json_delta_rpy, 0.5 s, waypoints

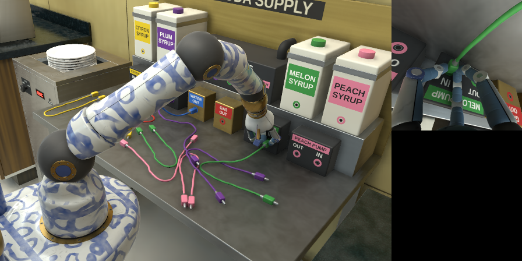R 693 -98 56, 50 3 -86, 0 100 3, 8, tips 0 -26 145, 9 0 147, 0 2 146. Base. Camera -225 -591 648, 66 57 -49, 67 -74 4

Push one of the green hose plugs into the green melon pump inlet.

{"arm": {"position": {"x": -2.2, "y": -0.1, "z": -0.8}, "rotation": {"roll": 0.2, "pitch": -0.2, "yaw": 0.4}, "grip": 0.21, "thumb": {"thumb_x": 0.0, "thumb_y": 26.4, "thumb_z": -13.2}, "index": {"index_x": -37.4, "index_y": -16.5, "index_z": -33.0}, "middle": {"middle_x": 30.4, "middle_y": -19.0, "middle_z": -32.2}}, "base": {"forward": 0.9, "left": 0.0, "turn_left": 0.1}}
